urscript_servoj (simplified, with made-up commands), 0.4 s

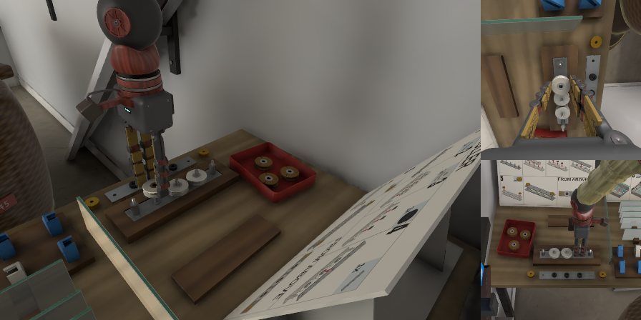R joints -17 10 42 101 0 27 -53, 477 136 70, 0 0 -100, -94 35 0, 42. Torso joints 262. Camera 790 -201 418, -32 76 -56, 91 42 5
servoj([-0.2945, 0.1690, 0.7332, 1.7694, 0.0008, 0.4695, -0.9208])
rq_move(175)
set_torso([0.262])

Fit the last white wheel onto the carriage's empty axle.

servoj([-0.2943, 0.1783, 0.7403, 1.7662, 0.0002, 0.4560, -0.9205])
rq_move(194)
